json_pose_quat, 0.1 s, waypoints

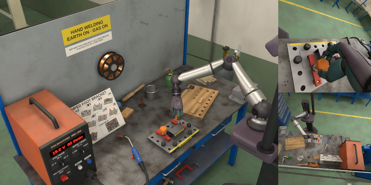R 506 188 120, 0 0 -100, -72 69 0, 33, tips 14 23 124, 25 70 125, 6 72 125, -10 42 56, -22 42 51. Base. Camera -437 1335 1332, 63 -54 -57, -67 -74 -5
{"arm": {"position": [0.506, 0.188, 0.120], "rotation": [0.002, 0.392, -0.920, 0.000], "gripper": 0.033, "thumb": [0.014, 0.023, 0.124], "index": [0.025, 0.070, 0.125], "middle": [0.006, 0.072, 0.125], "ring": [-0.010, 0.042, 0.056], "little": [-0.022, 0.042, 0.051]}, "base": [0.000, 0.000, 0.000]}

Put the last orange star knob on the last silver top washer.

{"arm": {"position": [0.506, 0.187, 0.112], "gripper": 0.019, "thumb": [0.018, 0.058, 0.111], "index": [0.022, 0.052, 0.120], "middle": [0.005, 0.053, 0.118], "ring": [-0.011, 0.043, 0.056]}}
